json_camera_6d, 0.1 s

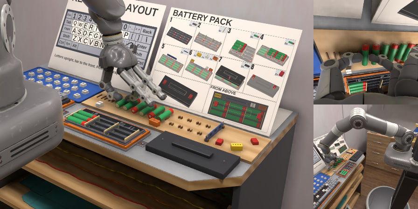R -99 -12 1326, 15 93 32, 81 7 -58, 15, tips 0 -20 158, 30 123 158, 0 18 160, -30 125 157. Base. Camera 589, 2 -90 -43
{"arm": {"position": [-0.099, -0.012, 1.326], "rotation": [0.569, -0.348, 0.745, 0.808, 0.069, -0.585], "gripper": 0.015, "thumb": [0.000, -0.020, 0.158], "index": [0.030, 0.123, 0.158], "middle": [0.000, 0.018, 0.160], "ring": [-0.030, 0.125, 0.157]}, "base": [0.000, 0.000, 0.000]}

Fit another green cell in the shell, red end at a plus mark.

{"arm": {"position": [-0.099, -0.012, 1.326], "rotation": [0.569, -0.348, 0.745, 0.808, 0.070, -0.584], "gripper": 0.015, "thumb": [0.000, -0.020, 0.158], "index": [0.030, 0.125, 0.157], "middle": [0.000, 0.018, 0.160], "ring": [-0.030, 0.125, 0.157]}, "base": [0.000, 0.000, 0.000]}
